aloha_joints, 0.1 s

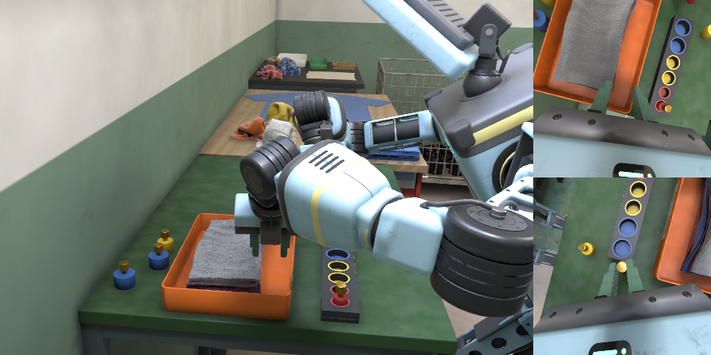R joints 98 24 -56 110 96 -95 142, 414 -12 100, -25 44 -86, 87 50 0, 16. L joints 129 66 -92 107 -66 72 -43, 503 264 112, 7 -49 -87, -99 -14 0, 37. Torso joints 336. Base. Camera 395 1073 530, 13 -93 -33, -99 -15 2
[2.260, 1.151, -1.603, 1.864, -1.144, 1.254, -0.759, 0.33, 1.719, 0.411, -0.980, 1.916, 1.680, -1.659, 2.486, 0.15, 0.336, 0.000, 0.000, 0.000]

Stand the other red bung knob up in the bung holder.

[2.257, 1.097, -1.614, 1.790, -1.197, 1.195, -0.638, 0.33, 1.734, 0.334, -1.013, 1.879, 1.650, -1.644, 2.518, 0.00, 0.338, 0.000, 0.000, 0.000]
